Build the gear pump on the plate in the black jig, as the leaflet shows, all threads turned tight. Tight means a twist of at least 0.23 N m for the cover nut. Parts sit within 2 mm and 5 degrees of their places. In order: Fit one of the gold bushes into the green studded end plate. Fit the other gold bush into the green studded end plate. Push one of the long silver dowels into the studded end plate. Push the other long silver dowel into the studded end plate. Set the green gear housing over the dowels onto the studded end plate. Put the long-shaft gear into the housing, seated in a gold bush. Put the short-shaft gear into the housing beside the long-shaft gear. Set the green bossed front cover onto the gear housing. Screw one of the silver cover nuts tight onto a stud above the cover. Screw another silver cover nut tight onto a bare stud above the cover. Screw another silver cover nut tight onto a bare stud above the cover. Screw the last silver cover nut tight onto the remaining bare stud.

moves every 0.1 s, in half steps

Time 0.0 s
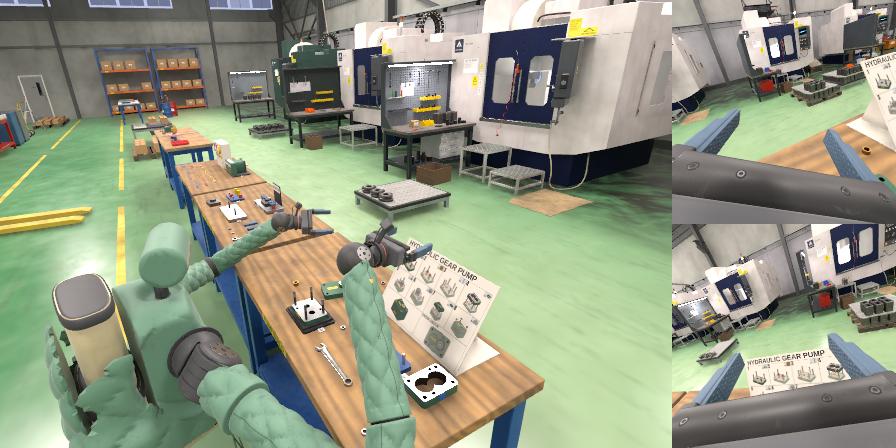C522 R545608484574507567566511425110e513686354 L486655636599507510506540409110e330719659

R496498499 L496498501
R496496499
R496494499 L498498499
R496492501 L498498499
R496490499e504498507 Le501500496
R496486499e505496506
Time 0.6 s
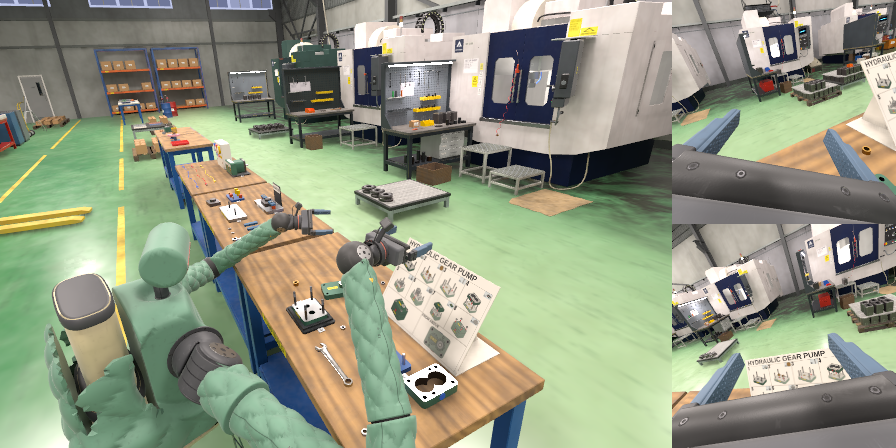C522 R545607484574507567566511425110e513685354 L486655636599507510506540409110e330719659

R496484499e503490503 Le499496496
R496484501e505490506 Le499496498
R498480499e505486506 Le497494495
R496478499e506486508 Le497494495
R496474499e506484508 Le495492494
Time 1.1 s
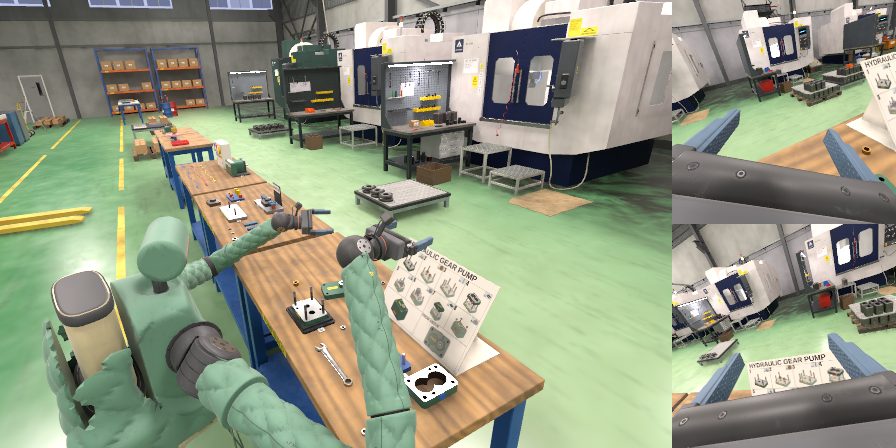C522 R545602484574507567566511425110e513681354 L486654636599507510506540409110e328717658

R496474501e506482508 Le495492494
R496470499e506478508 Le495490494
R496468499e505476506 Le494490492
R496466499e506474508 Le494490492
R496464501e504472507 Le492488491
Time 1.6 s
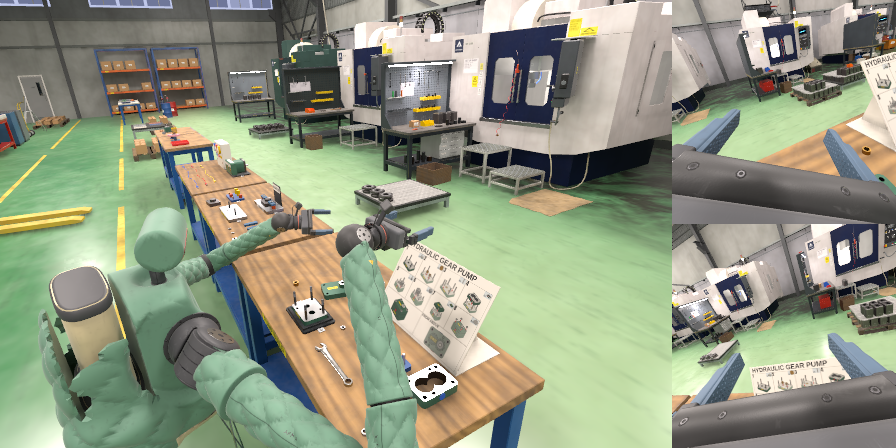C522 R545595484574507567566511425110e513673354 L486654636599507510506540409110e326714656

R496464501e506472508 Le492488491
R496460499e506468508 Le492484491
R496460499e505468506 Le492484491
R496456499e506466508 L498500501e491484489
R496454499e506464508 Le491482489
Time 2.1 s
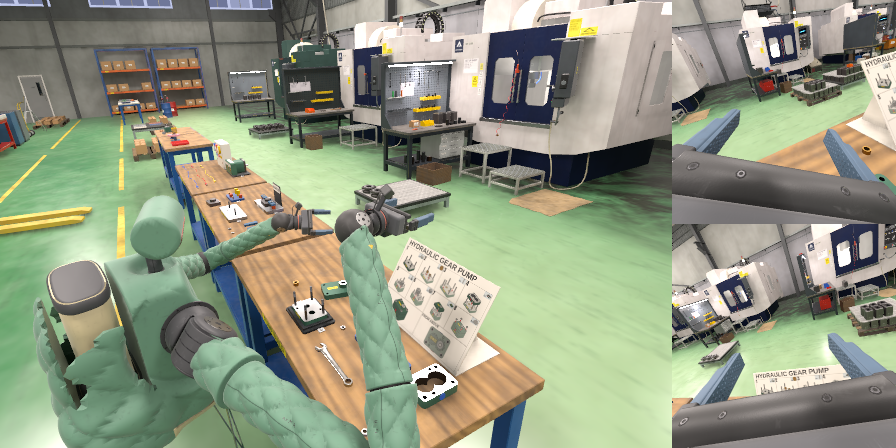C522 R545585484574507567566511425110e513664354 L486655636599507510506540409110e322709654

R496456499e506464508 Le491482489
R496454499e506464508 L496498499e491482489
R496452499e507464511 Le491482487
R496450501e507460511 Le491480487
R496450501e508460509 Le491478487
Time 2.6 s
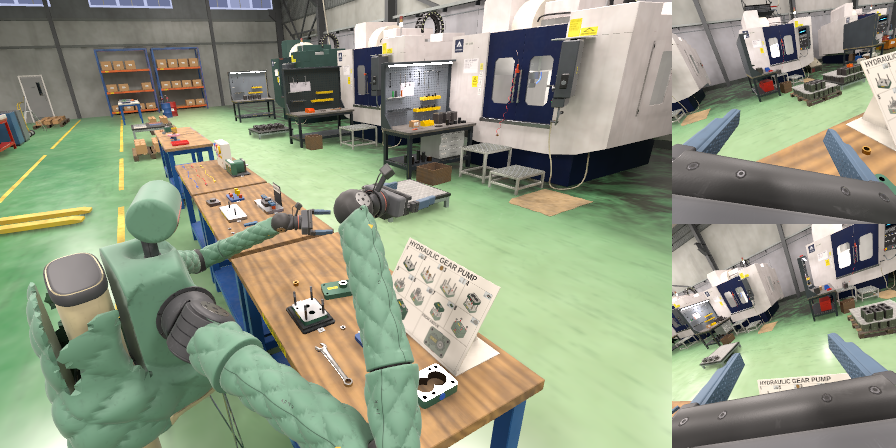C522 R545574484574507567566511425110e513652354 L486655636599507510506540409110e319704651

R496450499e506460508 Le493478488
R496450499e507462511 Le493480488
R496448499e509462513 Le493480488
R496448499e511462514 Le494480486
R498448499e507460511 Le494478486
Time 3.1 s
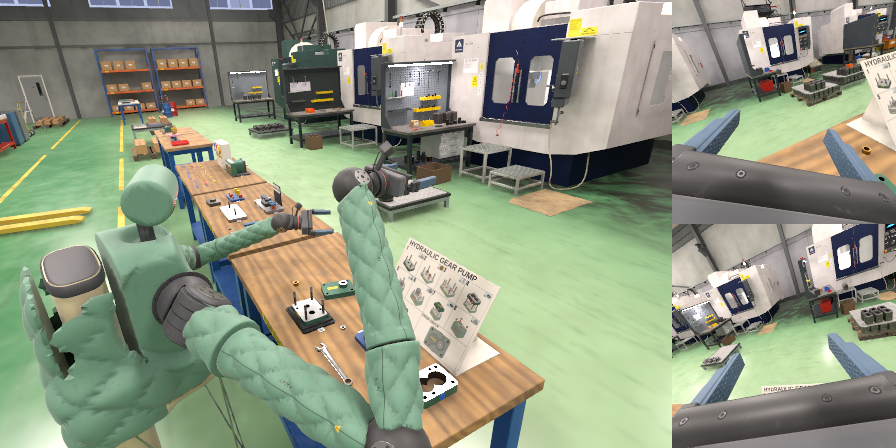C522 R545561484574507566566511425110e514641355 L486655635599507510506540409110e316698648

R496450501e506460508 Le494476486
R496452501e506460508 Le494476486
R496450499e508460509 Le494476486
R496452499e506462508 Le496478486
R496454499e506464508 Le496478486
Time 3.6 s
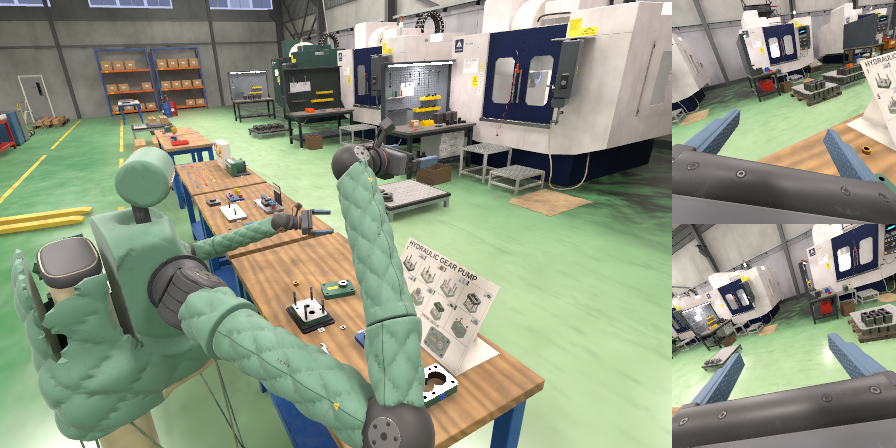C522 R545549484574507567566511425110e514628355 L486655636599507510506540409110e313692644

R496456501e506464508 Le498478487
R496454501e507464511 Le498476487
R496454499e508464509 Le498476487
R496454499e506464508 Le498476487
R496456499e506466508 Le500476487
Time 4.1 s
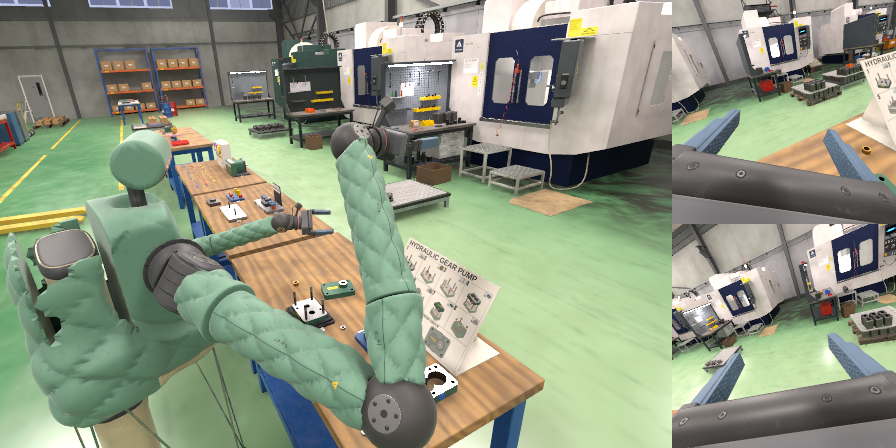C522 R545538484574507567566511425110e513617355 L486655636599507510506540409110e310686640

R496456501e507466511 Le500476485
R496454501e508464509 Le500476485
R496454499e506464508 Le500476485
R494456498e506466508 Le500476487
R494458498e506466508 Le502474488
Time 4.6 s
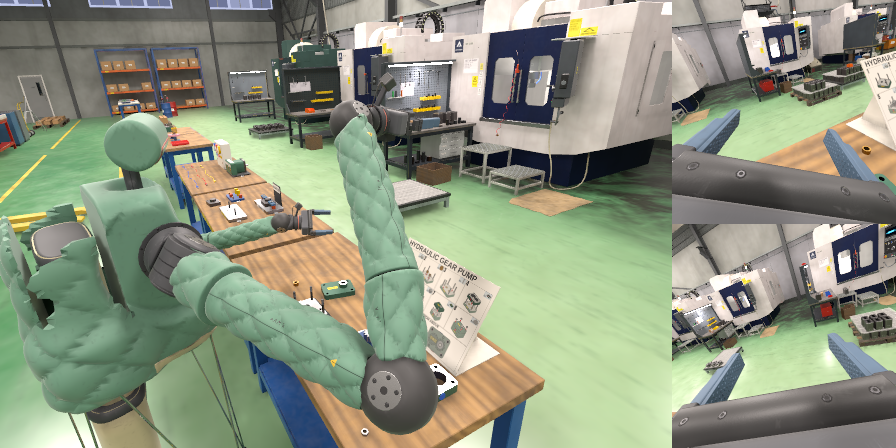C522 R545527484574507567566511425110e513606355 L486655636599507510506540409110e308680636

R496460501e504466507 Le502474488
R496462501e505468506 Le502476486
R496462499e503468505 L498496501e502474486
R494464498e503470505 Le503474488
R494468498e505474506 L496496499e503478490
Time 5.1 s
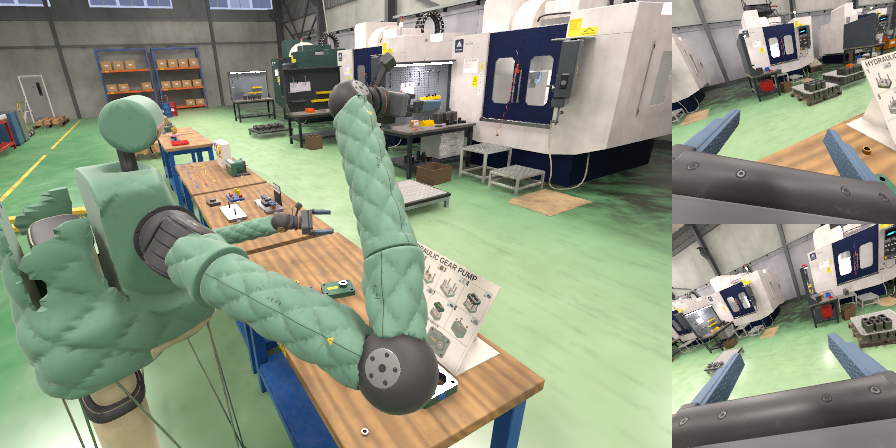C522 R545518484574507567566511425110e513596354 L486655636599507510506540409110e307673632

R496470499e506478508 Le504482493
R496472501e507482511 Le506484493
R496474501e507484511 Le506484493
R496474501e508484509 Le506486495
R496478499e506488508 Le507488498
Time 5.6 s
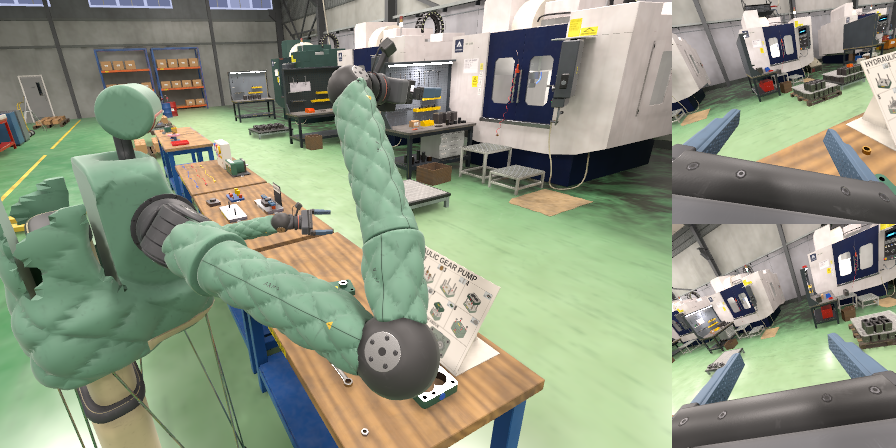C522 R545511484574507567566511425110e513590354 L486655636599507510506540409110e306669629

R494480498e506490508 Le507488498
R494482498e506492508
R494484498e507494511
R496488499e508502509
R496490499e507500511 L498496501
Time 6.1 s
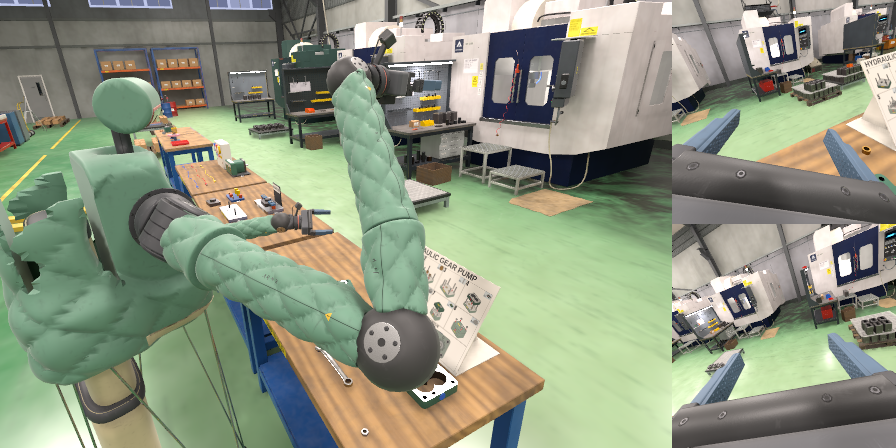C522 R545508484574507567566511425110e513586354 L486655635599507510506540409110e306667628

hold
hold
hold
hold
R494492498 L496498499
R494482500e507494511 Le507490496
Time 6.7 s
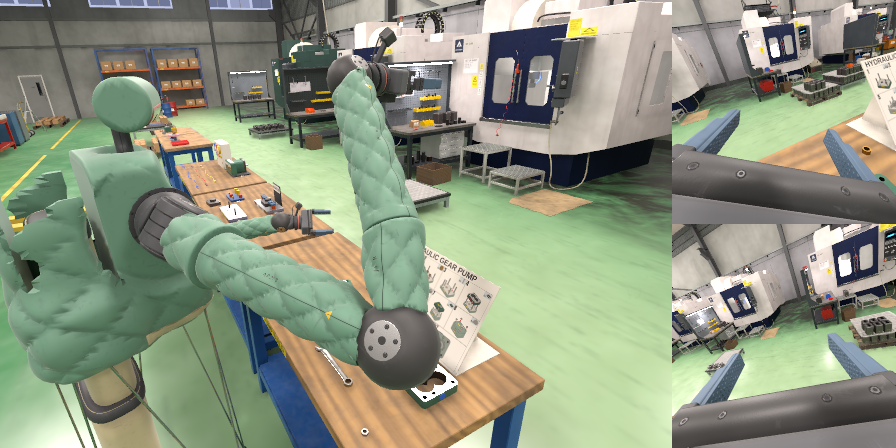C522 R545507484574507567566511425110e513586354 L486655635599507510506540409110e306667628

R496472501e506482508 Le507482492
R496466499e505474506 Le507478492
R494468498e506476508 Le507480492
R494474498e508484509 Le508484494
R496482501e508494509 L498496501
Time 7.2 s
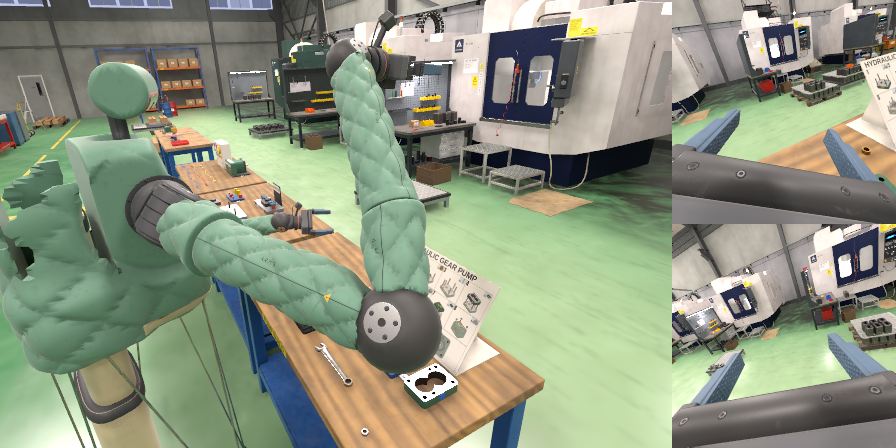C522 R545500484574507567566511425110e513579354 L486655635599507510506540409110e305663625

hold
hold
hold
hold
hold
B499499497
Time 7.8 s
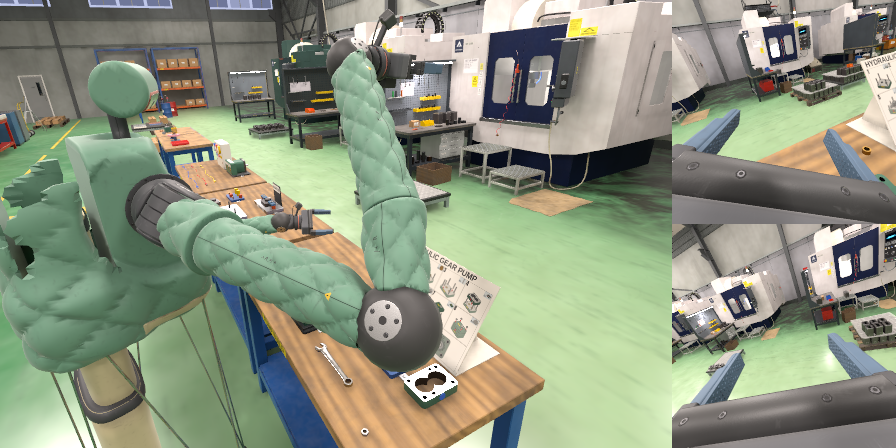C522 R545500484574507567566511425110e513578354 L486655636599507510506540409110e305662625

B495498488
B489495475
B482492461
B477489447
B472488436
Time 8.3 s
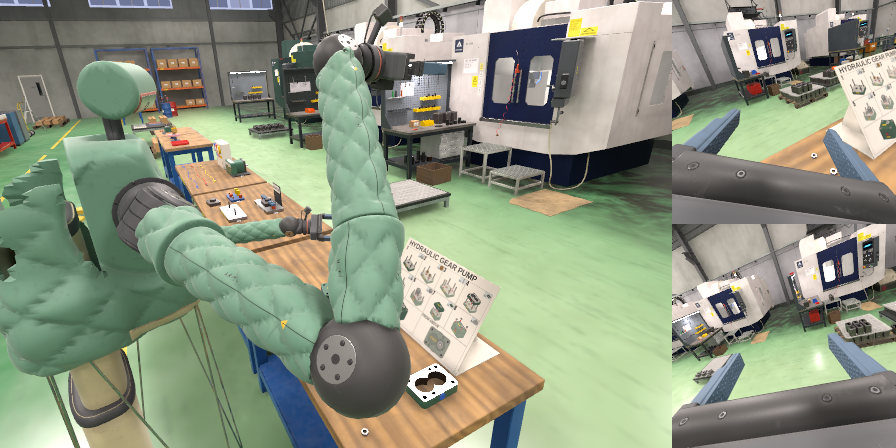C522 R542499458581507558557510419110e494577329 L500655614600507498496540408110e318662623

B469487431
B466486425
B465485422
B467486424
B469487429
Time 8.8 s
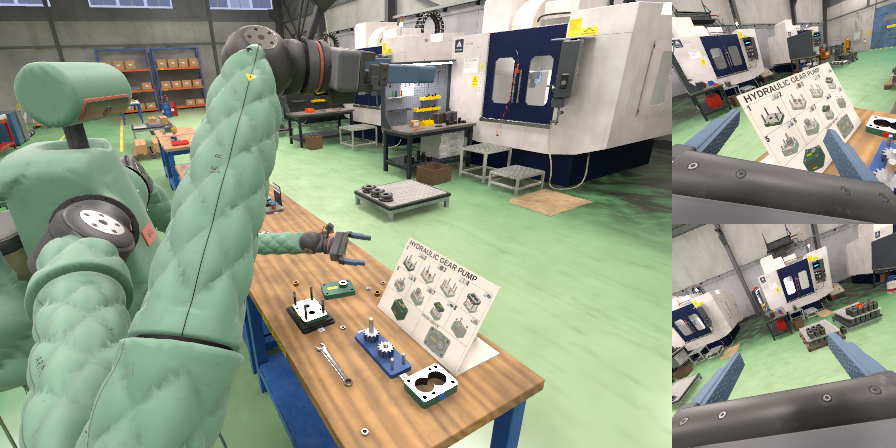C522 R522500392593507535534511407110e444578283 L522654555596507473472540413110e350662612

B472488437
B477490448
B483492460
B489495474
hold
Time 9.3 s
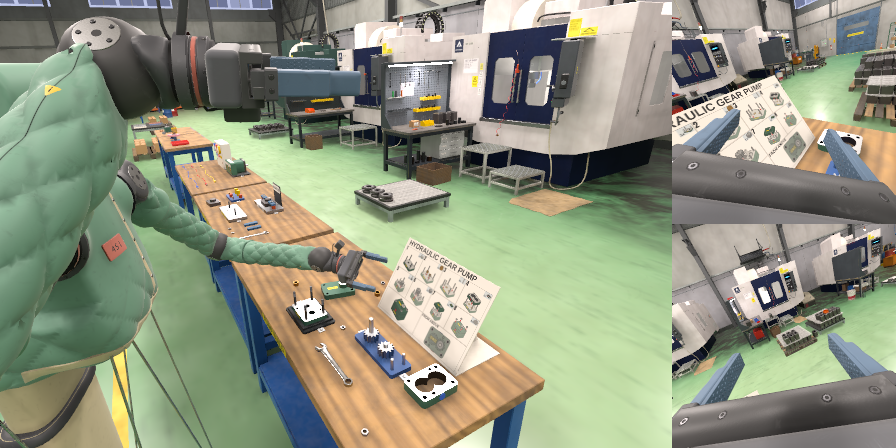C522 R500500355598507519518511402110e407578261 L527654515590507457458540419110e368662600

hold
hold
hold
hold
hold
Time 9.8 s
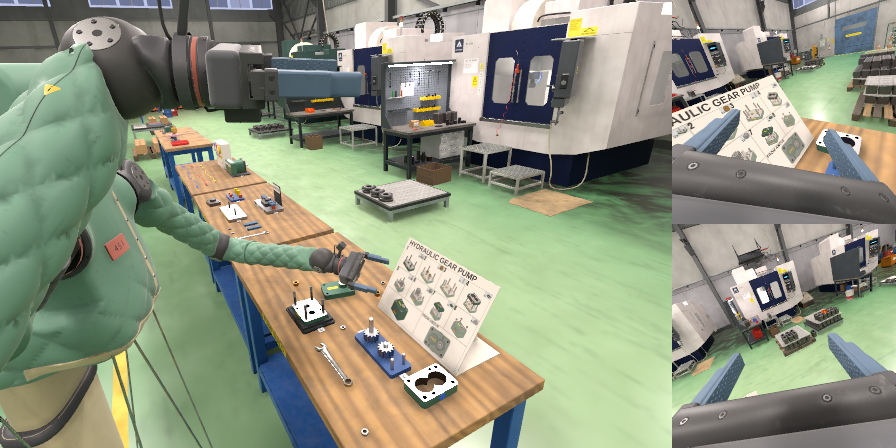C522 R501500355598507518517511402110e404578260 L528655515590507457457540419110e368662600

hold
hold
hold
hold
hold
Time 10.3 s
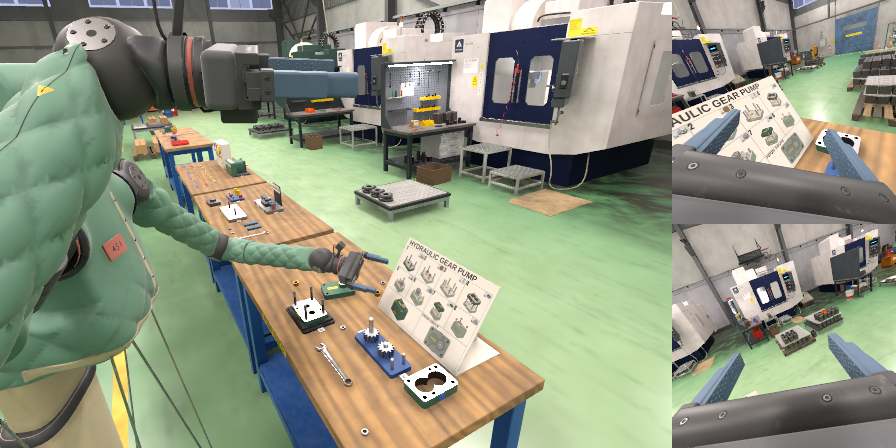C522 R500500355598507518518511402110e405578260 L528655515590507457458540419110e368662600

E510505
E535516
E566529
E589539
E592541
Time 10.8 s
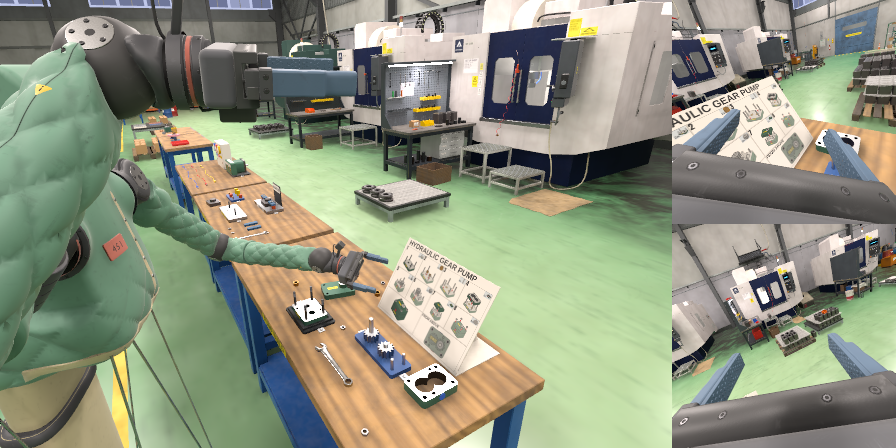C522 R500500355598507518517511402110e404578260 L528654515590507457458540419110e368662600

E573533
hold
hold
hold
hold
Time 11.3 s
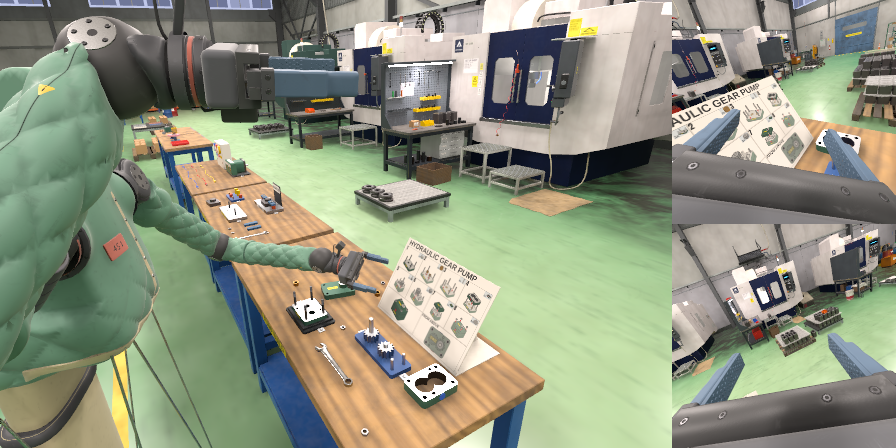C522 R500500355598507518517511402110e404578260 L528655515590507457458540419110e368662600

R496498501
hold
hold
L490502510500498502460
L479506522501494506460e479514492
L461514541502488511460e453530482
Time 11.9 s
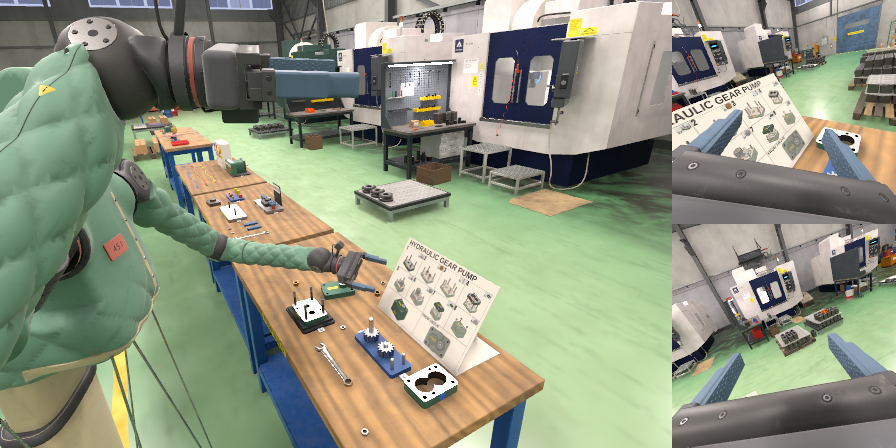C522 R500500355598507518517511402110e404578260 L526656517590509458458539418093e365663600

L447520560503482517460e429546469
L433530578503476523466e411562449
L425534587503472525500e400578420
L419542596501470527500e398570420
L421540596501470527500e412540449
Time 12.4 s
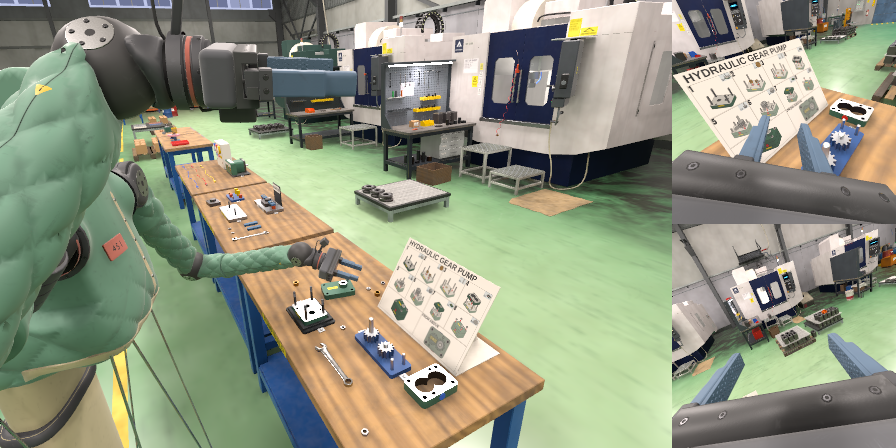C522 R500500355598507518517511402110e404578260 L509664536593528478469534411038e341678586

L421540596498470528500
L419542598496470528500
L417540595494470527500
L415540597494470527500
L417538593494470527500e442488504
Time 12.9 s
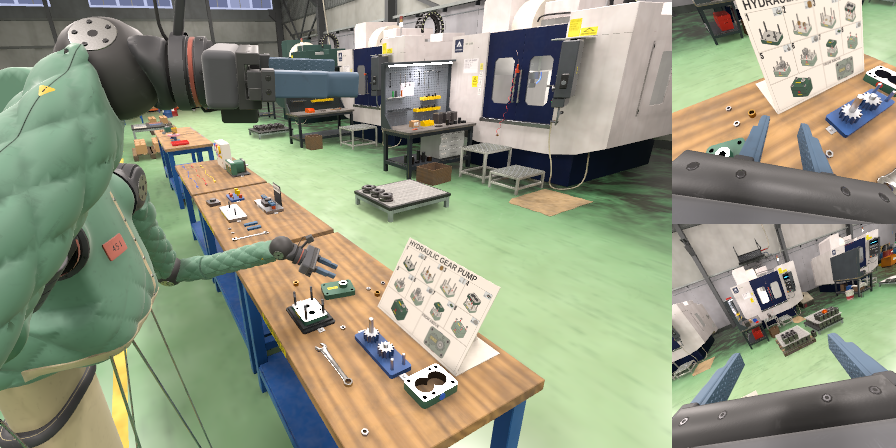C522 R500500355598507518518511402110e405578260 L487674560586550499485524404038e320679583

L415540595492470527500
L417540593490470527500
L415542593488470526500
L415542593486470526500
L416542591487470524500
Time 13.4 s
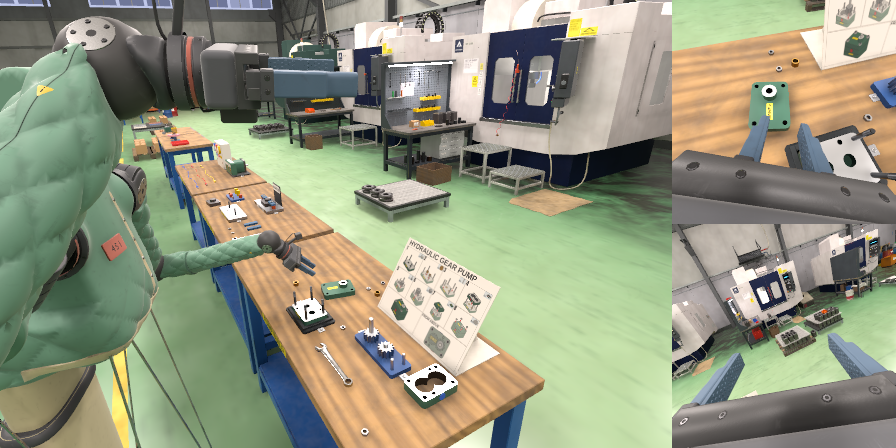C522 R500500355598507518517511402110e405578260 L465685583571569514506514401038e304674583

L414542590485470523500
L417542587483472523500e459476512
L422542582483474521500e462464527
L427542577486476518500e465468521
L443536560489480514500
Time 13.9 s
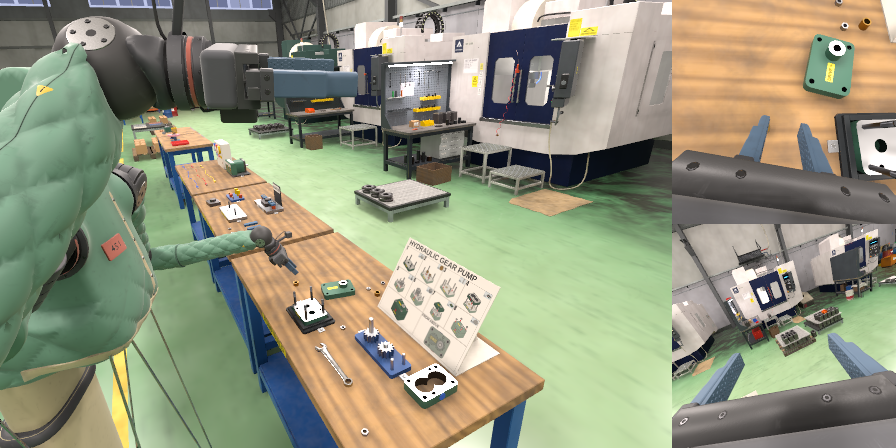C522 R500500355598507518517511402110e405578260 L444697604552583517528502404038e291667586

L457532542492486511500
L477526522495492505500
L490522510
L498512502
L498504502
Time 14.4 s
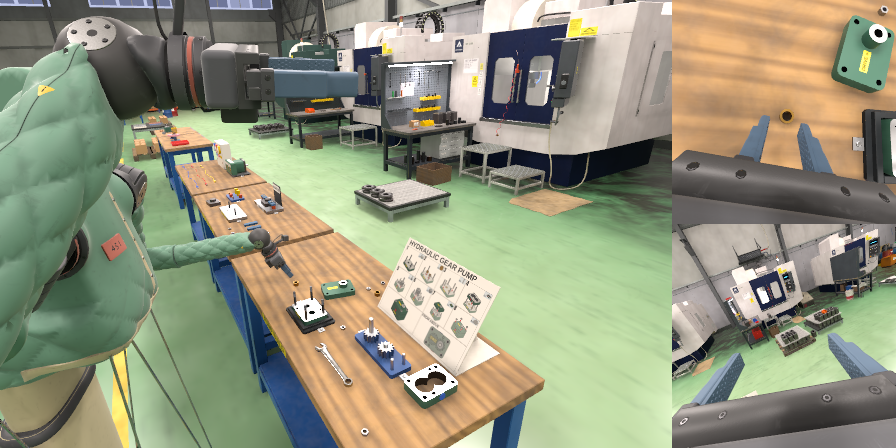C522 R500500355598507518517511402110e405579260 L439703609547586517534500406038e288667585

hold
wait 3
L498496502
hold
hold
hold
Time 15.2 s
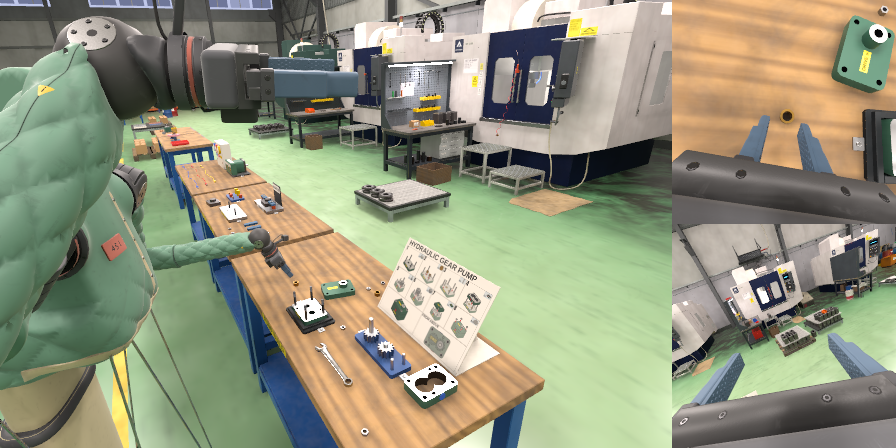C522 R500500355598507518517511402110e405579260 L439703610547586517534500406038e288666585

L495508505
L494516509
L494524511
L496528509500498502500
L496532507
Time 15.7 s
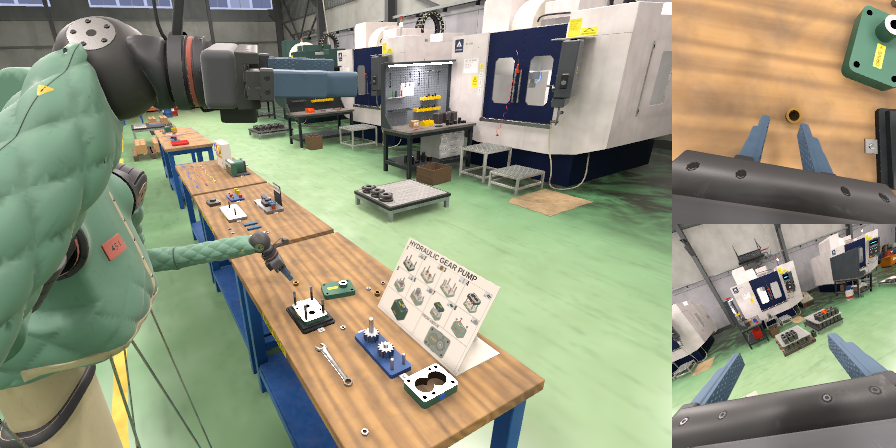C522 R500500355598507518517511402110e405579260 L438709611547587517535500406038e287667584

L497530504500500500500
L498526500
L496522499
hold
L498502502
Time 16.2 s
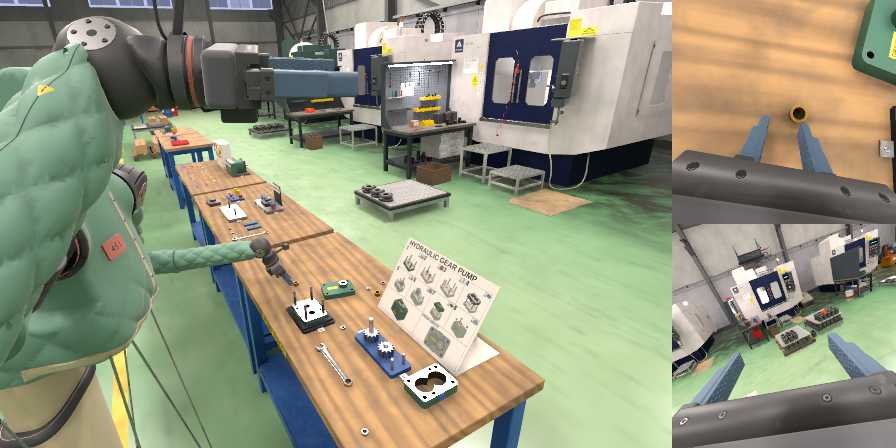C522 R500500355598507518517511402110e405579260 L438714611547587517535500406038e287668582

hold
hold
L498486500
L500468500
L508444500
L519432496
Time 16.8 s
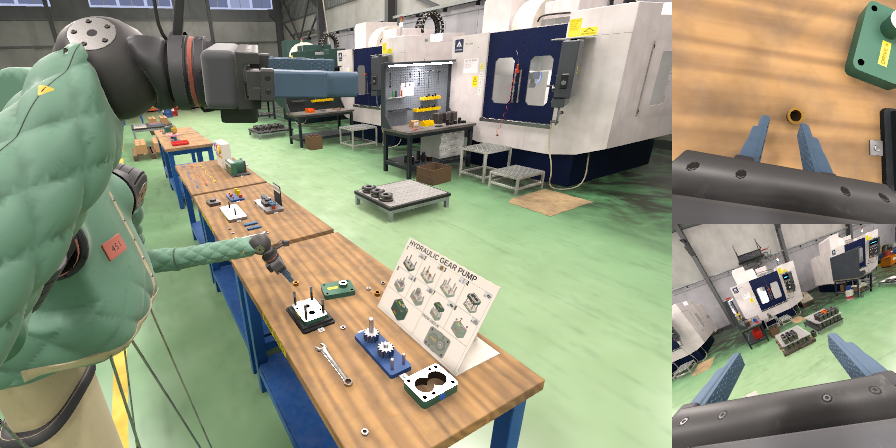C522 R500500355598507518517511402110e405579260 L438708611547587517535500406038e288667584

L530444494
L534468493
L524498495
L509512498
L498512502
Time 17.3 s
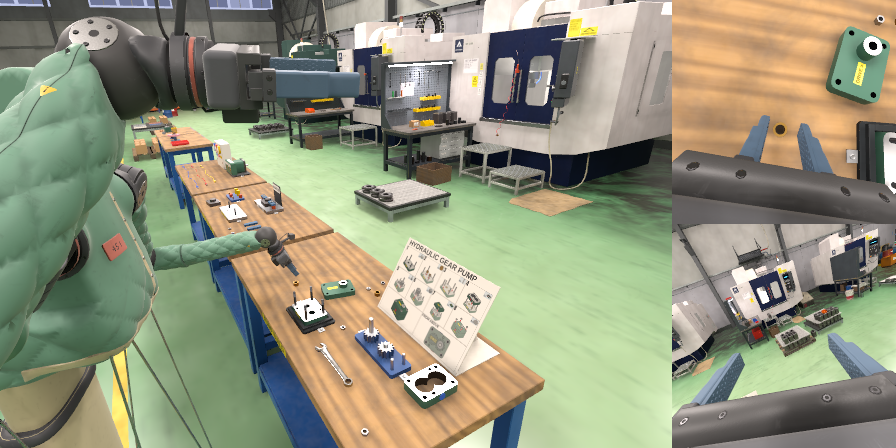C522 R500500355598507518517511402110e405579260 L445702610547587517535500406038e294668587

L496504501
hold
hold
L498508500
L498518500
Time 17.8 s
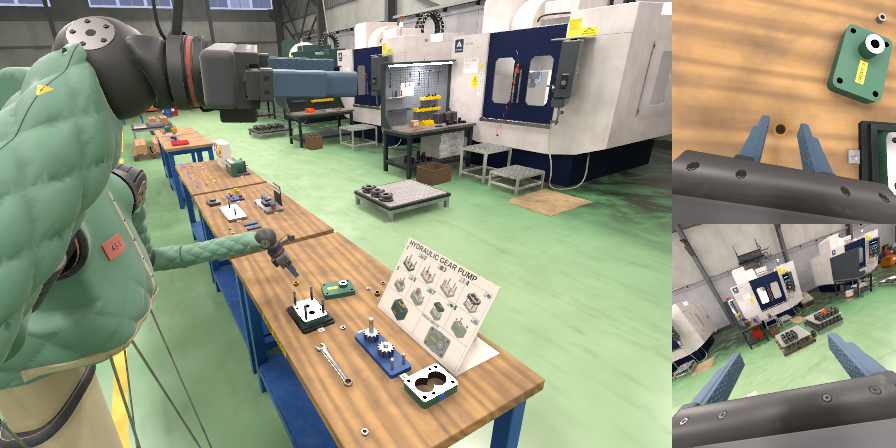C522 R500500355598507518517511402110e405578260 L445704610547587517535500406038e294668586

L498526500
L498530500
L498532500
L498530502
L498526502
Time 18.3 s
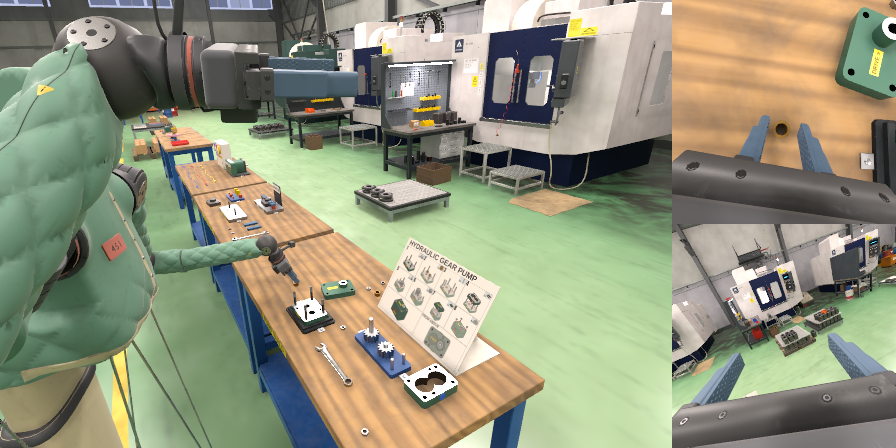C522 R500500355598507518517511402110e405578260 L445712610547587517535500406038e294670584

L498520502
L498512502
hold
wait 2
L498498500500500500462
hold
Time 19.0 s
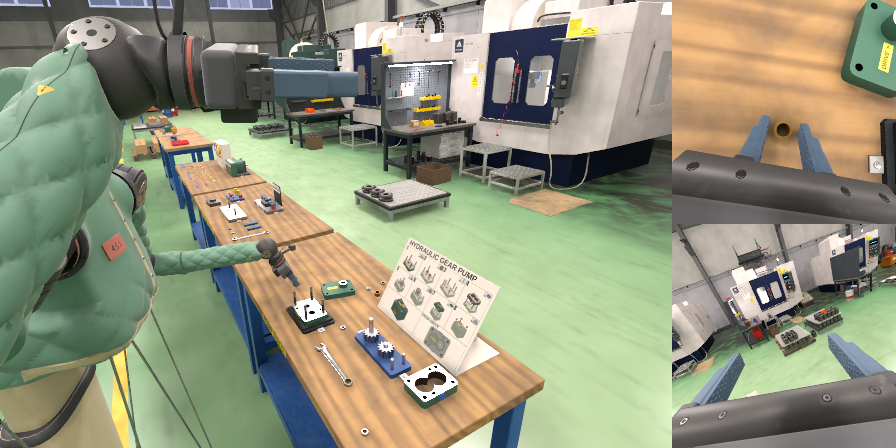C522 R500500355598507518517511402110e405578260 L445715610547587517535500406038e294671583

hold
hold
hold
hold
L498494502
L498486502
